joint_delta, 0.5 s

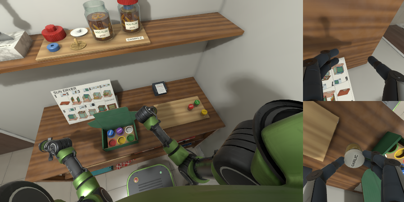R joints -28 -3 109 -39 -91 -100, 466 -93 148, 12 8 -99, -58 82 -1, 38, tips 0 -28 145, 12 28 146, -12 28 146. L joints 32 -8 101 -52 -45 -94, 462 542 139, 45 35 -82, -2 92 38, 66, tips 0 42 145, 12 -41 147, -12 -41 147. Torso joints 745. Base. Camera 101 -17 939, 54 -14 -83, -25 -97 0

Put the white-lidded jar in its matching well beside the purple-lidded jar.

R335628335484462603486t500510497i500492498m500491498 L500499501501500499501t500500500i500500500m500500500 B500500500
